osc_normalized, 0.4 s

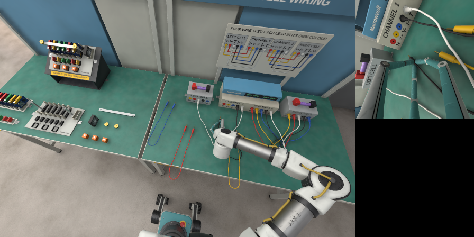R 721 -171 12, 81 -5 -59, -59 3 -81, 6, tips 0 -9 199, 9 4 199, -9 3 199. Base. Camera 231 6 889, 47 10 -88, 20 -98 0

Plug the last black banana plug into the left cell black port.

[-0.002, 0.001, 0.088, 0.000, 0.000, 0.000, 1.00, 0.000, 0.000, 0.000, 0.000, 0.000, 0.000, 0.000, 0.000, 0.000, 0.000, 0.000, 0.000]
